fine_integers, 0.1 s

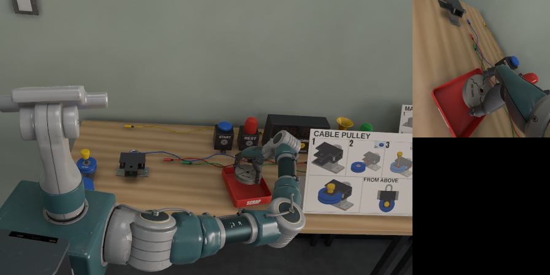R 601 -401 878, 0 1 -100, 64 77 0, 84, tips 15 -2 125, 23 97 126, 6 96 126, -10 42 59, -22 41 53. Base. Camera -401 -267 1778, 79 2 -61, 11 -99 10
60115,-40105,87847,-10651,-29507,-109,8365,1483,-223,12483,2342,9665,12604,619,9618,12558,-1031,4204,5881,-2156,4069,5335,0,0,0

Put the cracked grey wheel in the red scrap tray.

60238,-40707,87816,-10757,-29524,-49,6865,1582,3030,12484,2240,8273,12804,602,7872,12459,-1029,4258,5830,-2113,4066,5335,4,-3,4
